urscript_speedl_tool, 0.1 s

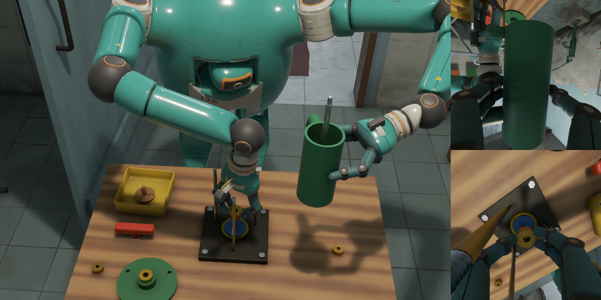R 18 952 844, -8 99 6, -82 -10 56, 25, tips 0 -22 145, 12 20 146, -12 20 146. L 186 739 778, -90 22 -39, 40 0 -92, 67, tips 0 43 145, 12 -41 146, -12 -42 147. Base. Camera 1049, 0 67 74, 100 1 0

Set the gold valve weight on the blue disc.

speedl(in_tool([0.005, -0.001, 0.020, 0.00, 0.00, 0.00]), a=5) # right
rq_move(236) # right
set_thumb([0.000, -0.011, 0.006]) # right
set_index([0.000, 0.000, 0.000]) # right
set_middle([0.000, 0.000, 0.000]) # right
speedl(in_tool([0.000, 0.000, 0.000, 0.00, 0.00, 0.00]), a=5) # left
rq_move(150) # left
set_thumb([0.000, 0.000, 0.000]) # left
set_index([0.000, 0.000, 0.000]) # left
set_middle([0.000, 0.000, 0.000]) # left
set_base([0.000, 0.000, 0.00])
